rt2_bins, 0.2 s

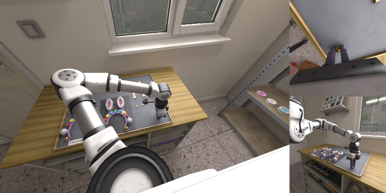R 545 -192 23, 0 0 -100, 98 -18 0, 17. Base. Camera 245 -21 596, 63 -17 -75, -26 -96 0

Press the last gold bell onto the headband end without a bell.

0 128 130 142 128 128 130 255 128 128 128
